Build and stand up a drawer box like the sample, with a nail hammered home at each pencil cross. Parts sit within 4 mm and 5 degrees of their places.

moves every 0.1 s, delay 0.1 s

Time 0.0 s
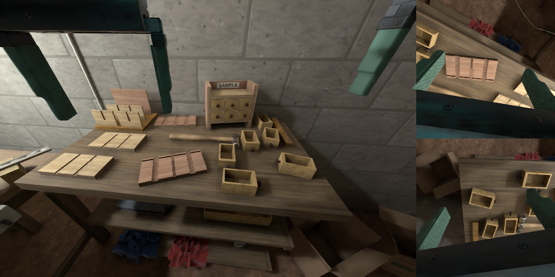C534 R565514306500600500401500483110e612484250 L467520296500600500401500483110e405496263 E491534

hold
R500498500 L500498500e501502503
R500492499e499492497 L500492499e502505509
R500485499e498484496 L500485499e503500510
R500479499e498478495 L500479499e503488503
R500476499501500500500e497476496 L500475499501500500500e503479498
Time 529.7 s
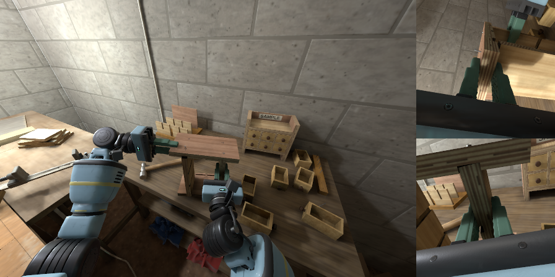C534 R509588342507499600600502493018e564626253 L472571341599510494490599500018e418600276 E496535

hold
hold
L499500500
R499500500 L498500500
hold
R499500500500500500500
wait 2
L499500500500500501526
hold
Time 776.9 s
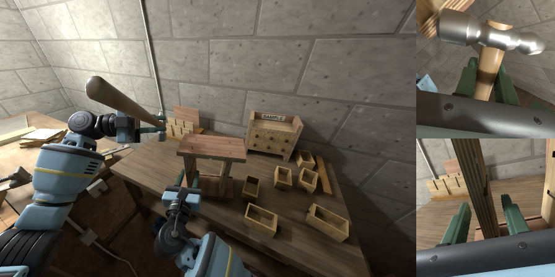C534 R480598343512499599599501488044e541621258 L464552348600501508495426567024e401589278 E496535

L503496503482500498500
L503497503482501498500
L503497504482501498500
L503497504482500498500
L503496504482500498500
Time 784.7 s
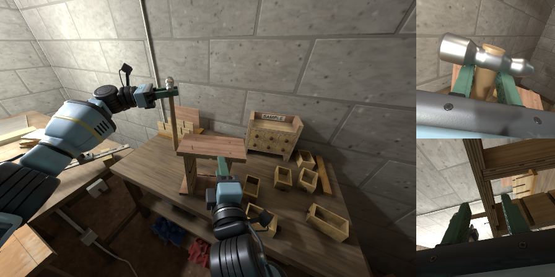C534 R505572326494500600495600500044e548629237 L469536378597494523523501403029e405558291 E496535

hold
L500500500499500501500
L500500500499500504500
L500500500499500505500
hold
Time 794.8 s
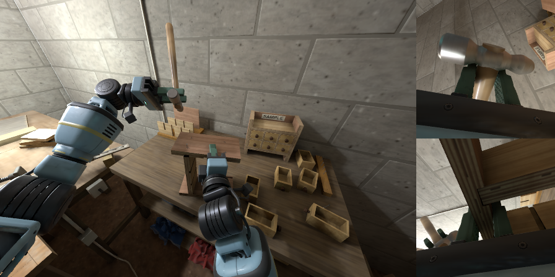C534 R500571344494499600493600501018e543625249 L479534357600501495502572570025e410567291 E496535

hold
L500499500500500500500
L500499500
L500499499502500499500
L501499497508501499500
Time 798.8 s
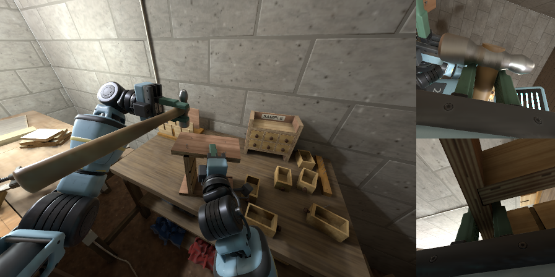C534 R500571344494499600493600501018e543625249 L483540335595507469509400503025e419580289 E496535

L500510500500500500500
hold
hold
L498464497498500498500
L497444495498500495500
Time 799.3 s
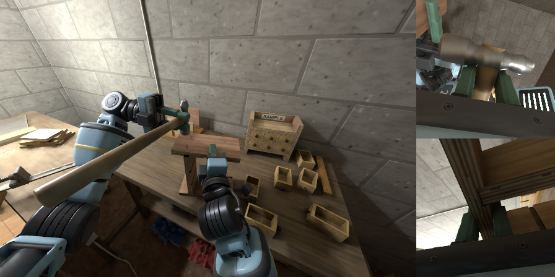C534 R500572344494499600493600501018e543625249 L483544335595507469508400503025e419579289 E496535

L498504496
L500591501e496553474
L499579502498500499500
L499494499
L502464499
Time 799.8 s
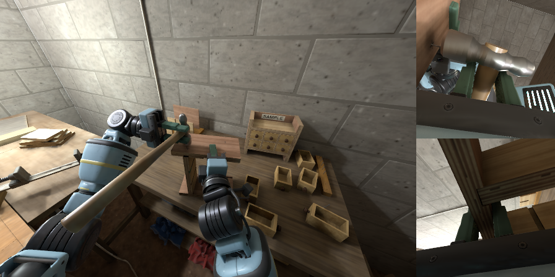C534 R500572344494499600494600501018e543625249 L482554334595501469502400503027e419588285 E496535

L501471499
hold
L499499500
hold
hold
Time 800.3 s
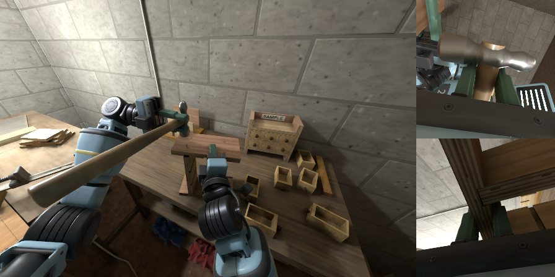C534 R500572344495499600493600501018e543625249 L482545334595502469504400504025e419584287 E496535

L500464499
L500444499499500500500
L500507499e498503498
L500594501e495552474
L498566502
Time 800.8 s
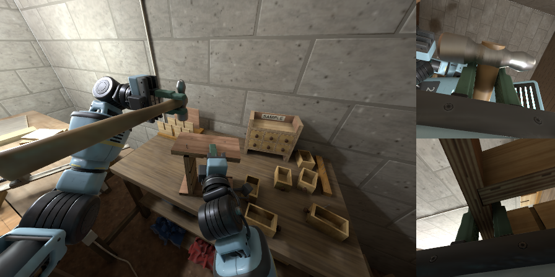C534 R500572344495499600493600501018e543625250 L482544334595503469505400504025e418588286 E496534

L499455499
R500499500 L502417498
L502495497
L500589501e496547475
L498565502
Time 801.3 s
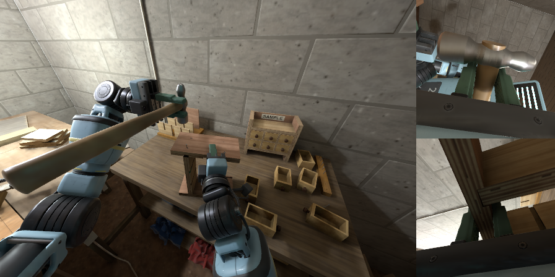C534 R500572344495498600493600501018e542625250 L482546334595503469504400505025e419589285 E496534

L498479500
L502465500
L502475499
L500496500499500501500
hold
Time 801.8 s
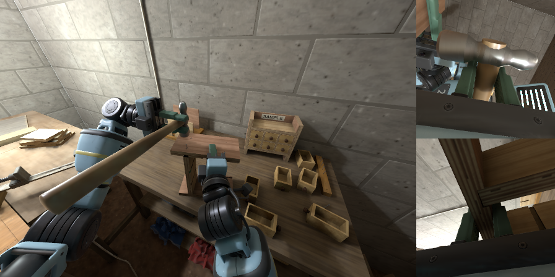C534 R500572344494499600493600501018e543625249 L482545334595502469504400505025e419585287 E496535

hold
hold
hold
R500499500500500502500
R500498500
R500498500501500503500
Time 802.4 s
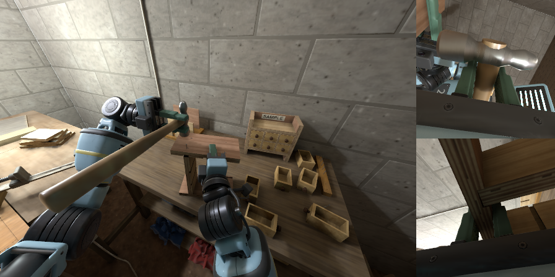C534 R500571344494499600492600501018e543625249 L482545334595502469504400505025e419585287 E496535

L500499499
hold
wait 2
R501499500
hold
hold
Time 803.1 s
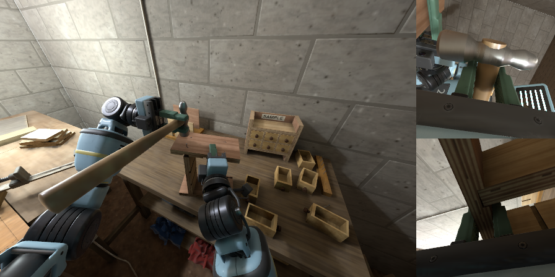C534 R500571344495498600491600501018e543625249 L482545334595502469504400505025e419585287 E496535

hold
R500500500500500500500
R500500500500500499500
R500500500500500498500
R500500500500500498500
R500500499
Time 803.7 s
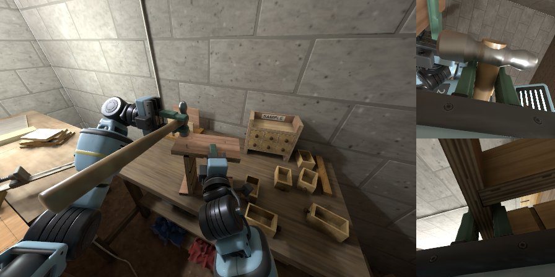C534 R500572344495499600494600501018e543625250 L482545334595502469504400505025e419585287 E496535

R500500499
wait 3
R500500500500500499500
hold
hold
R500501500500500499500
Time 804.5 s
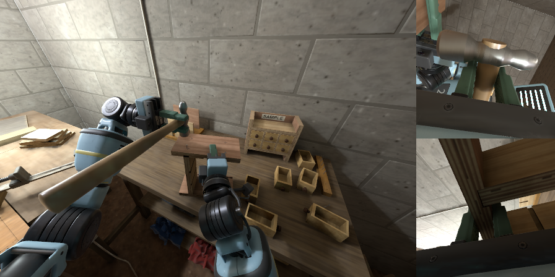C534 R500572344494499600495600501018e543625250 L482545334595502469504400505025e419585287 E496535

hold
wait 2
R500500500500500500500
R500499500500500501500
R499499500
R499499500501500501500
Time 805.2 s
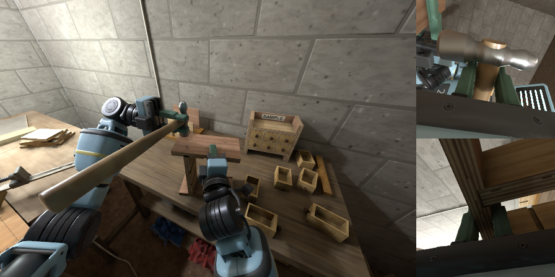C534 R500572344494499600495600500018e543625250 L482545334595502469504400505025e419585287 E496535

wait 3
R499499500
hold
hold
R500500500500500500500
R500500500500500499500
hold
R500501500500500498500
hold
hold
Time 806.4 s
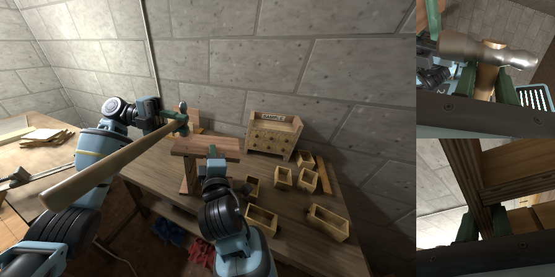C534 R500572344494499600495600501018e543625250 L482545334595502469504400505025e419585287 E496535

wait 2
R500500500500500501500
R500499500500500502500
R500499500501500502500
R501499500
hold
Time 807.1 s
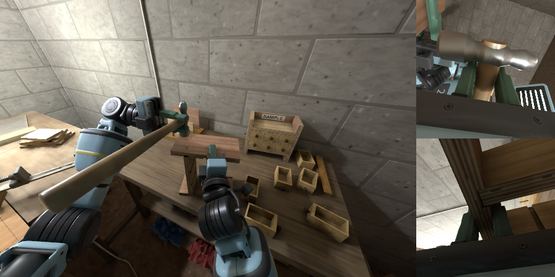C534 R500572344494499600494600501018e543625249 L482545334595502469504400505025e419585287 E496535

hold
R500500501500500500500
R500500501500500499500
R500500500500500498500 L500499500
R500501500
hold
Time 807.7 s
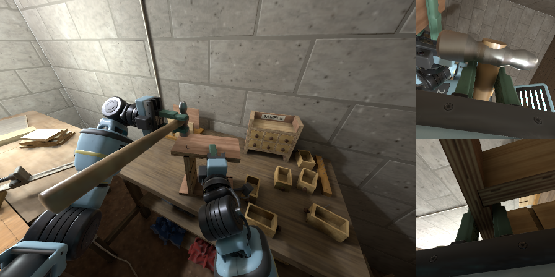C534 R500572344494499600495600501018e544625250 L482545334595502469504400505025e419585287 E496535

hold
L488487500500500497500
L479474499500500495500
L483462499
L495468499
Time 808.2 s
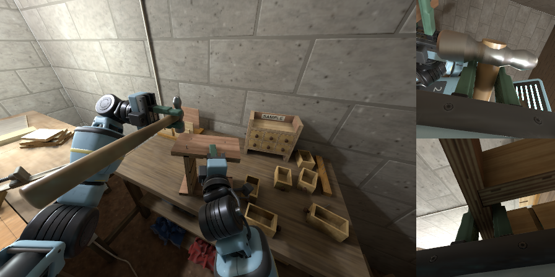C534 R500572344494499600495600501018e544625250 L477538334595498469500400505025e417581288 E496535

L500529500e497517491
L500600502e496553472
L498566502e498535481
L500455500e501477512
R501501500500500499500 L503415499e501454524
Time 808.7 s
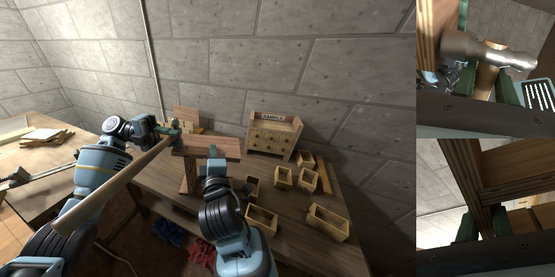C534 R500572344494499600495600501018e544625250 L476553334595497469499400506025e417587285 E496535

R502501500 L502499498e499499500
L499590502e499547474
L497561503e500533482
L499480500e500491505
L502465500e499482510
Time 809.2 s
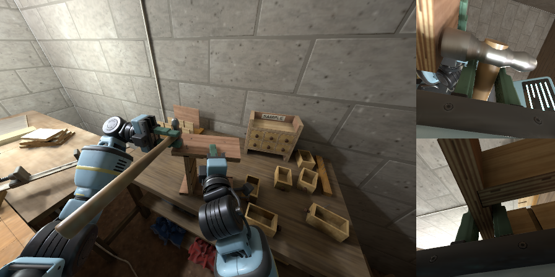C534 R500572344494499600496600501018e544625250 L476555334595498469499400505025e417590284 E496535

L501479499
hold
hold
hold
hold
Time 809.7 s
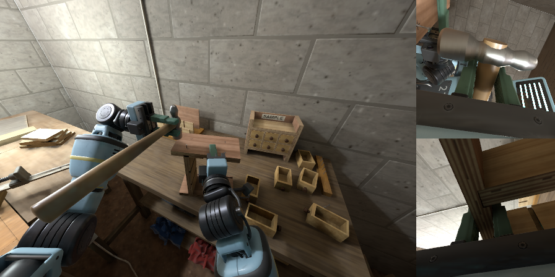C534 R500572344494499600496600501018e544625250 L476548334595498469500400505025e417587285 E496535

L501500500
hold
hold
hold
L501465500497500502500
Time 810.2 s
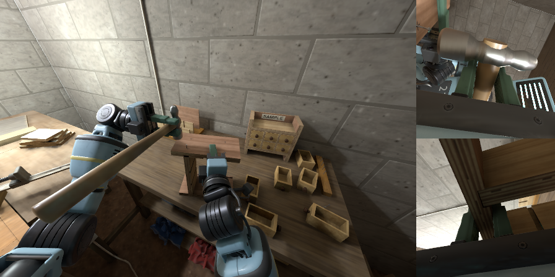C534 R500572344494499600496600501018e544625250 L476548334595498469500400505025e417587285 E496535

L502445500495500504500
L502507500
L500595503e497547474
L498565503
L499450500
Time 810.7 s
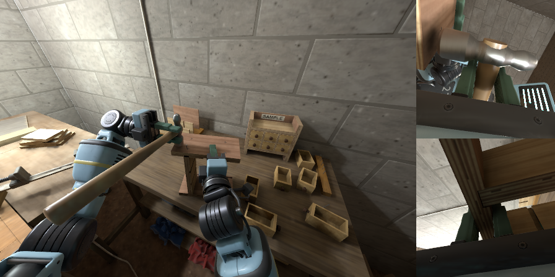C534 R500572344494500600497600500018e544625250 L477557334595499469502400508026e417591283 E496535

L503422500
L502505498e498503498
L498592501e496547474
L496535502e499519490
L500423500e501459522
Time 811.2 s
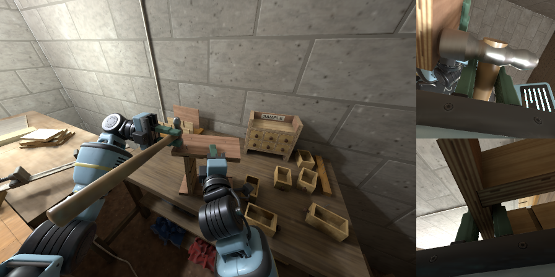C534 R500572344494499600496600500018e544625250 L477556334595499469502400509025e417591283 E496535

L504440500
L501542499
L497590502
L497523501
L502466501e497480510
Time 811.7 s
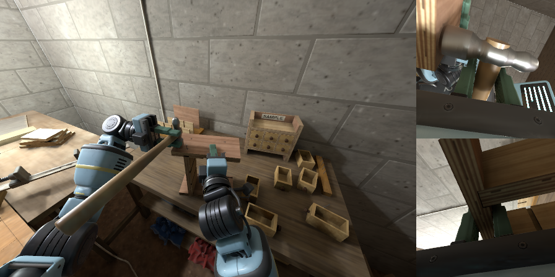C534 R500572344494499600497600500018e544625250 L477556334595499469502400508025e418591283 E496534

L503466501
hold
hold
L499499500
hold
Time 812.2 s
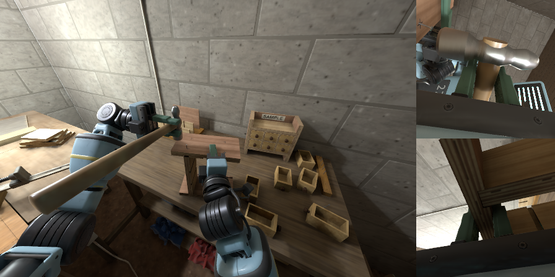C534 R500572344494499600496600501018e544625250 L477548334595500469503400509025e416587285 E496535

hold
R500500501500500501500
R500499501500500503500
R501499500
R502499500501500503500
R501499501501500502500
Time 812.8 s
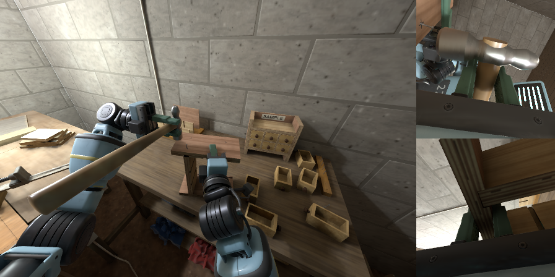C534 R500571344494499600494600501018e544625249 L477548334595500469503400509025e416587285 E496535

hold
R500500501500500500500 L500499500
R501500501500500499500
R501501501500500499500
R500501500500500499500
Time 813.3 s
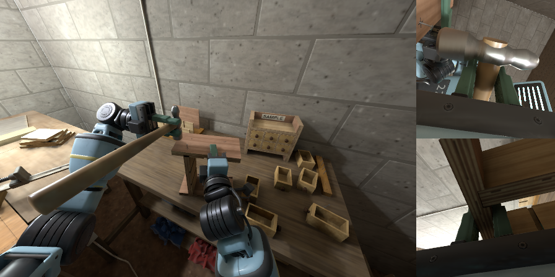C534 R500572344494499600496600500018e544625250 L477548334595500469503400509025e416587285 E496535

R500501500500500499500
hold
hold
R500500500501500501500
R500499500501500503500
R499499501
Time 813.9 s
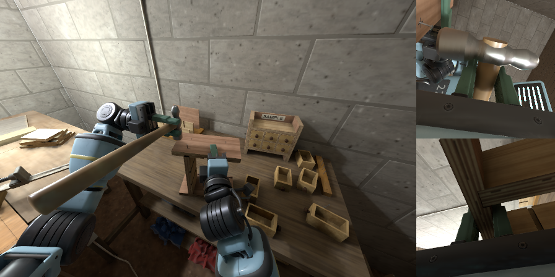C534 R500572344494499600495600501018e544625249 L477548334595500469503400509025e416587285 E496535

R499499501
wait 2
R500500501
R499501501500500499500
R500501500500500498500
R500501500
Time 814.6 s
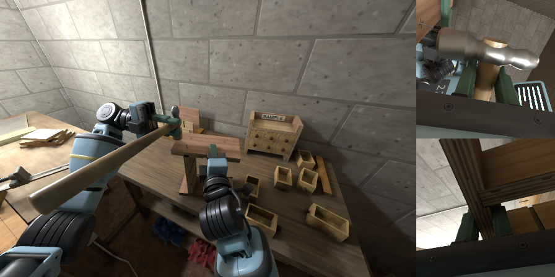C534 R500572344494499600496600501018e544625250 L477548334595500469503400509025e416587285 E496535

R500501500500500499500
hold
hold
R500500501500500501500
R500499501500500503500
R500499500501500503500
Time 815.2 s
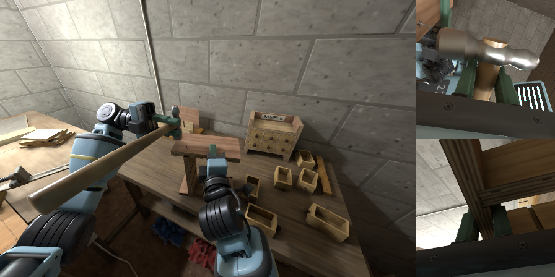C534 R500572344494499600495600500018e543625250 L477548334595500469503400509025e416587285 E496535

R501499500
hold
hold
R500500501500500500500
R500501501500500499500
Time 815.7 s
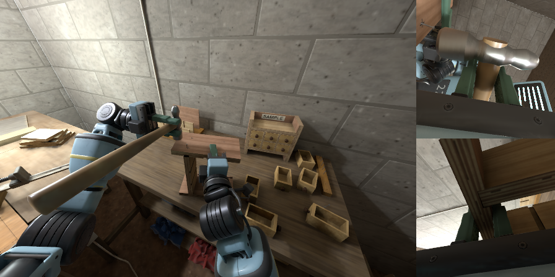C534 R500572344494499600494600501018e544625250 L477548334595500469503400509025e416587285 E496535

R500501500500500498500
R500501500500500498500
hold
hold
L507496499
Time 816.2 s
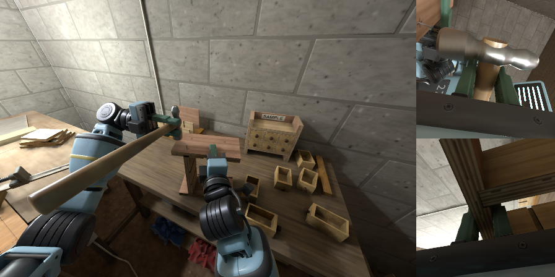C534 R500572344494499600496600501018e544625250 L477548334595500469503400509025e416587285 E496535

R500501500 L513492498501500499500
L515491498
L513492498501500500500
L508495499
hold
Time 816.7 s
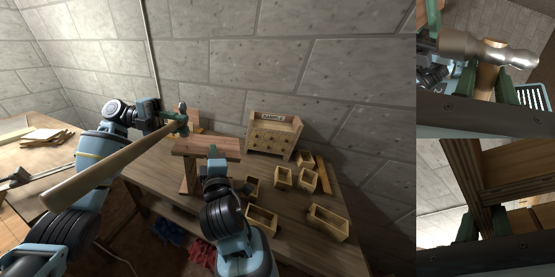C534 R500572344494499600496600501018e544625250 L483545333595500469503400507025e419586287 E496535

L500499500
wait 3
L499499500
hold
hold
L500500500
hold
hold
L500464499
